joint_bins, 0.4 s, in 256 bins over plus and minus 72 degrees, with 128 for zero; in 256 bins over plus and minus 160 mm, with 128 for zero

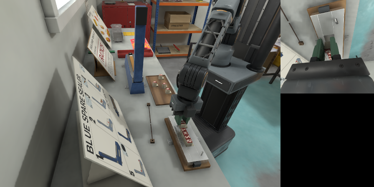R joints -25 50 77 0 53 -43, 561 233 77, 0 0 -100, -92 38 0, 18. Torso joints 483. Base. Camera 924 498 511, -43 -67 -61, -85 52 3

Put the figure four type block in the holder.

128 129 127 128 127 128 0 128 128 128 128
